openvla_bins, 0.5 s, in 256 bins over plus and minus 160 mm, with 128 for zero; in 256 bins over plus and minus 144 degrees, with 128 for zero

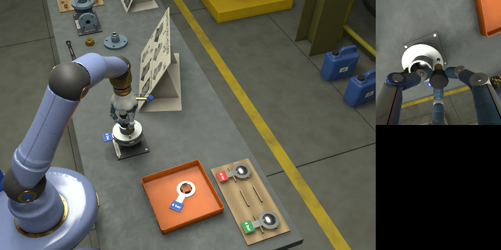R -220 -12 1441, 0 69 72, -52 62 -59, 25, tips 0 -19 146, 18 11 147, -19 11 146. Base. Camera 1222, 0 -68 -73

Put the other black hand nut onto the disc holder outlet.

129 142 144 128 128 128 19 128 128 128 128 128 128 128 128 128 128 128 128
